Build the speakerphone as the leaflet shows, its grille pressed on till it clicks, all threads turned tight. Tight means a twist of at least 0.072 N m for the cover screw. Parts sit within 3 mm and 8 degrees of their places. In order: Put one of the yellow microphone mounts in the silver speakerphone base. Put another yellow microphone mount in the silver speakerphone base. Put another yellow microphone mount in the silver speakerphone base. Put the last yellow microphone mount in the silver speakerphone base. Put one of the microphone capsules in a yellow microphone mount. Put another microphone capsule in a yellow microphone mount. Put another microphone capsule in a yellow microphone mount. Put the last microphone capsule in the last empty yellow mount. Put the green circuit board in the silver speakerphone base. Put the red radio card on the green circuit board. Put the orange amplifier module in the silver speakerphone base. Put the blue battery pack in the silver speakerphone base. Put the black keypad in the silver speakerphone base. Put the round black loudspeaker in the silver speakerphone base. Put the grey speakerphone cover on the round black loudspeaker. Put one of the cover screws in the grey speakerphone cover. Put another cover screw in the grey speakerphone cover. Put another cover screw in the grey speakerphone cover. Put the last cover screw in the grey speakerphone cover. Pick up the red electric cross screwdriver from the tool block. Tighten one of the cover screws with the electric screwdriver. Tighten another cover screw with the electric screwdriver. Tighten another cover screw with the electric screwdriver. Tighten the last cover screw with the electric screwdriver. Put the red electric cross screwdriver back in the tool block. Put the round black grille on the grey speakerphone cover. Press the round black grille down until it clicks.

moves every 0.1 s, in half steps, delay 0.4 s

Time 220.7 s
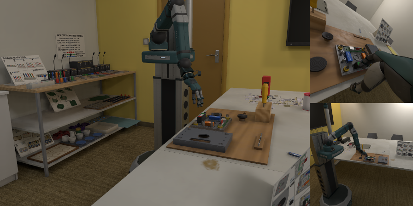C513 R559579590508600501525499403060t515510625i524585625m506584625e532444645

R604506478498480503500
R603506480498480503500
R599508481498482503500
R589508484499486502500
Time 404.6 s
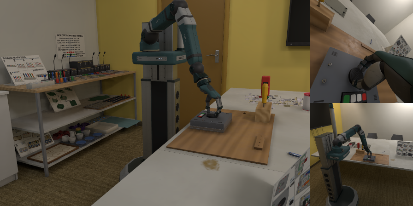C513 R571583562497600498556500417046t515516625i524577626m507577625e533452619

R479432537
R477446535
R481458531
R486466524
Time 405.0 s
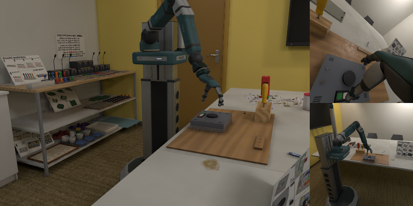C513 R570568565497600497556499417096t515488623i524606624m507606626e530439625

R489476517
R493486512
hold
hold
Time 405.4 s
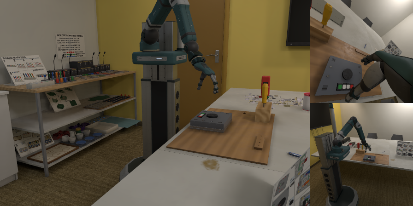C513 R565556572497600497556499417096t515488623i524606624m507606625e525427633

R500500500
hold
hold
hold
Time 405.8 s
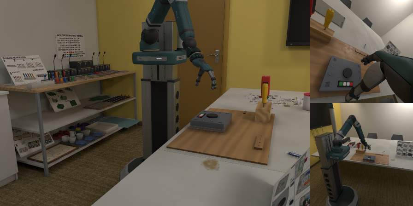C513 R563552575497600497556499417096t515488623i524606624m507606625e523423636

hold
hold
hold
hold
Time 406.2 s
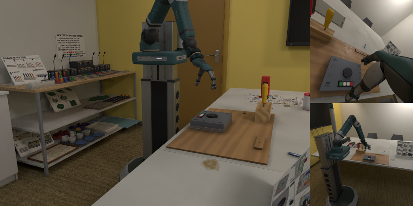C513 R564552575497600497556499417096t515488623i524606624m507606625e523423636

hold
hold
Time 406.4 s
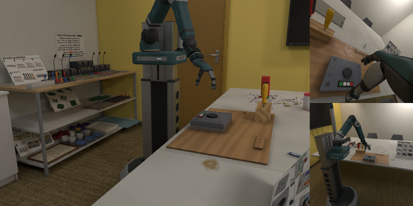C513 R564552575497600497556500417096t515488623i524606624m507606625e523423636

hold
hold
hold
hold
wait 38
done
